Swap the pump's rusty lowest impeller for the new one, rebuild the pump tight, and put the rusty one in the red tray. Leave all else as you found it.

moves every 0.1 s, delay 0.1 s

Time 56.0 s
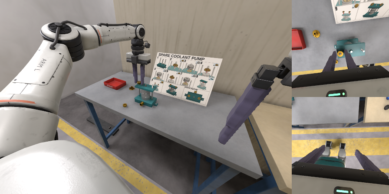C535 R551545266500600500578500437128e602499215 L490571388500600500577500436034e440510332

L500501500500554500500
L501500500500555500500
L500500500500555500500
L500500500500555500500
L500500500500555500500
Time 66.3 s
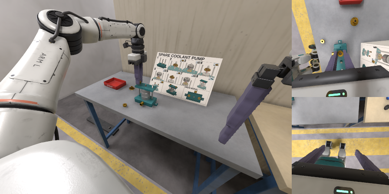C535 R551545266500600500578500437128e602499215 L490570388500600500535500594024e444503329

L500500500500448500500
L500500500500451500500
L500498500500469500500
L500497500500489500500
L500498500
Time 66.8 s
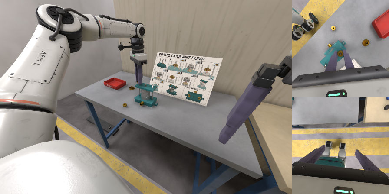C535 R551545266500600500578500437128e602499215 L490570388500600500452500588024e445502328

hold
hold
L500490500
L499480500500503500500
L495479499500511500500
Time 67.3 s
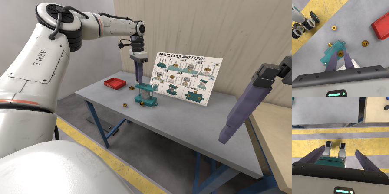C535 R551545266500600500578500437128e602499214 L490567388500600500451500587024e445501327

L488486498500520500500
L476495498500528500500
L464501496500534500500
L455504495500539500500
L451505494499543500500
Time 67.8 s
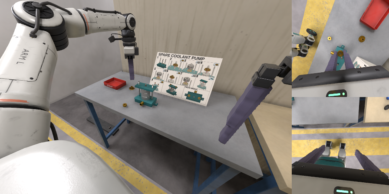C535 R551545266500600500578500437128e602499215 L474562386500600501506499600024e431501325

L450506494499545501500
L451508494500546501500
L456513494500548501500e463525494
L462520495499549501500
L470528497499548501500
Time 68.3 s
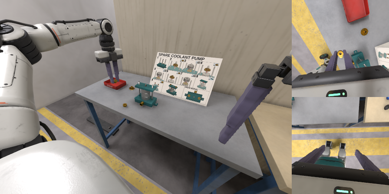C535 R551545266500600500578500437128e602499215 L452568384501600500575499566024e412510322

L478535498500548501500
L487542498500548500500
L494546499500547500500
L498547500500544500500
L499542500501539500500
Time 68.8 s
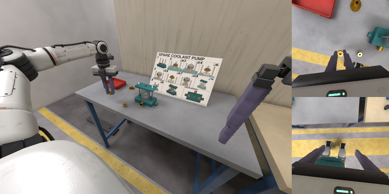C535 R551545266500600500578500437128e602499214 L443589383500600500598500482024e402524320

L500530500501526500500
L500517500500514500500
L500508500
L500503500500502500518
hold
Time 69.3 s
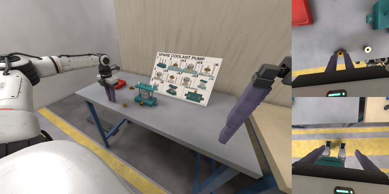C535 R551545266500600500578500437128e602499215 L443602383500600500586500449024e402528321

hold
hold
hold
hold
hold
L500488500500502500536
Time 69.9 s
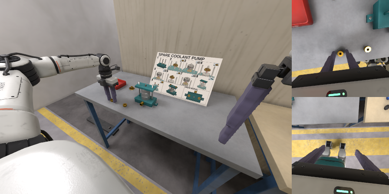C535 R551545266500600500578500437128e602499215 L443602383500600500586500449042e402528320

L500474500500506500500
L500459500500514500500
L501450500500522500500
L505446500500527500500
L512448500500529500500
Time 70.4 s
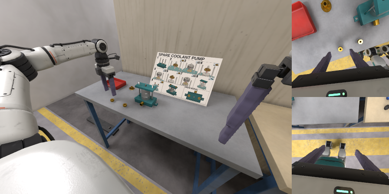C535 R551545266500600500578500437128e602499215 L443582383500600500570500429078e402524320

L524455500500531500500
L536465500500533501500
L546480500500532501500e532481511
L552491500500529500500
L555497500500527499500
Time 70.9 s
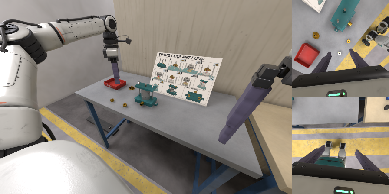C535 R551545266500600500578500437128e602499215 L461563383499600500519500402078e415510323

L556499500500526499500
L556500499500526500500
L554501500501525500500
L547501500501522499500
L538504500500519499500
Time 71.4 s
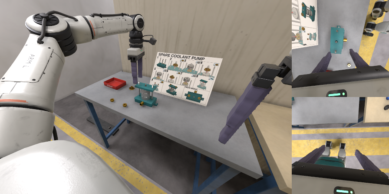C535 R551545266500600500578500437128e602499215 L491563382499600500470500405078e437505329

L523515501500515499500
L511524500500510499500
L503525500
L500521500501501500468
L499513500
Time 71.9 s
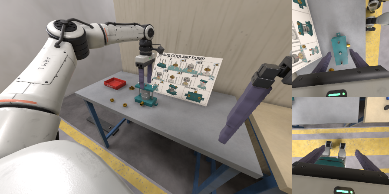C535 R551545266500600500578500437128e602499215 L500573382500600500452500412078e445508331

hold
L500500500
L500500500
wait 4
L500494500
L500488500
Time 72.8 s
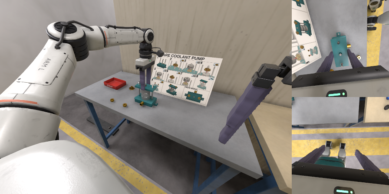C535 R551545266500600500578500437128e602499215 L500575382500600500452500413058e444509332

L501480500
L500476500
L500478500
L500484500
L500491499
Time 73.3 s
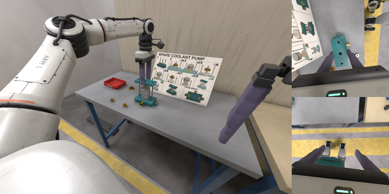C535 R551545266500600500578500437128e602499214 L500566382500600500452500412058e446506330

L500495499
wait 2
L500498500
hold
L500497499
L502494496
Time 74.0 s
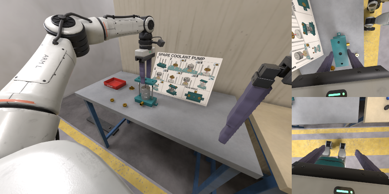C535 R551545266500600500578500437128e602499214 L500564382500600500452500412058e446506330

L505491491
L511493482
L517496472
L523497463
L526497457
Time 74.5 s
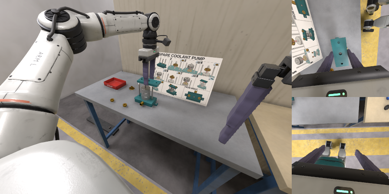C535 R551545266500600500578500437128e602499214 L507563371500600501452500412058e445502328

L528499454
L527502455
L524510460
L521519466
L516530474
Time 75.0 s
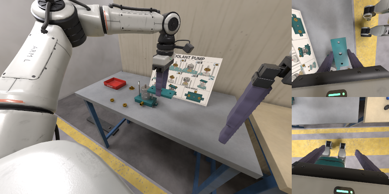C535 R551545266500600500578500437128e602499215 L521568348500600501452501412058e449498326

L511539482
L505546491
L501549497
L500546499
L500539500
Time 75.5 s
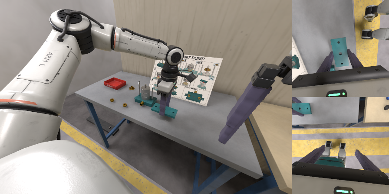C535 R551545266500600500578500437128e602499214 L524591343500600500452500412058e452503329

L500526500
L499515500
L500506500
L500502500500500499516
L500500500
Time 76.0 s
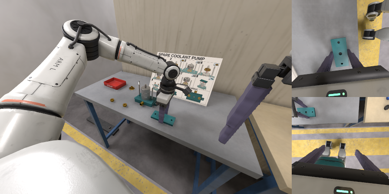C535 R551545266500600500578500437128e602499214 L524602343500600500452500412058e455508331

hold
hold
hold
hold
L500488500500500500504
L500474500
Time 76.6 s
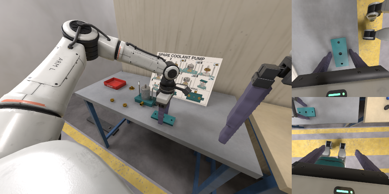C535 R551545266500600500578500437128e602499215 L524602343500600500452500413078e454508331

L500459500
L499450500
L498445503
L494447509
L488455520
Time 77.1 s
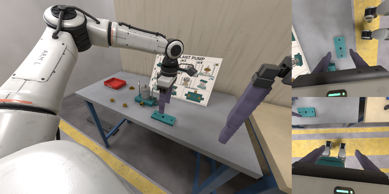C535 R551545266500600500578500437128e602499215 L524579344501600501452501412078e450501328

L481466531
L476479539
L472490545500500501500
L471497548
L471500547
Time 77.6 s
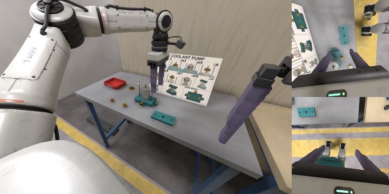C535 R551545266500600500578500437128e602499215 L513563361501600500451500413078e446500327

L474502542
L478504535
L487514523
L494525511
L498535504
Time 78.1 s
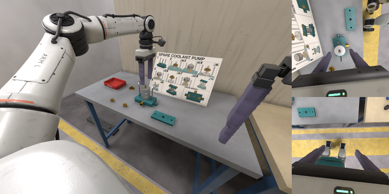C535 R551545266500600500578500437128e602499215 L500567382500600499451500413078e446507331

L500542501
L500545500
L500543500
L500534499
L500523500500500500468
